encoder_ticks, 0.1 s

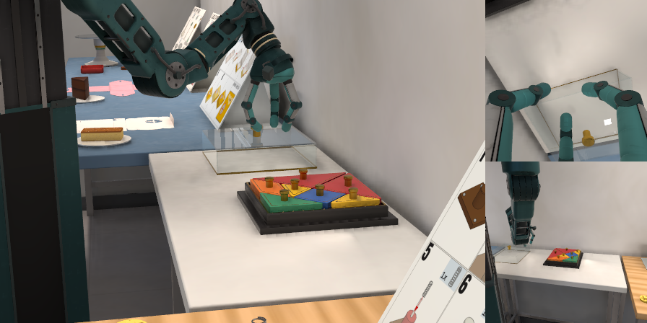R joints -92 35 85 -43 -109 -115, 134 476 112, 1 -1 -100, -99 -14 0, 51, tips 0 -33 152, 29 17 152, -29 17 152. Torso joints 727. Base. Camera 1312 -770 439, -70 68 -23, 70 71 -2
1000,2446,3018,1558,803,739,51,0,-33,152,29,17,152,-29,17,152,727,0,0,2048

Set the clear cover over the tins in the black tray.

943,2490,2933,1573,836,772,51,0,-33,152,28,17,152,-29,17,152,727,0,0,2048
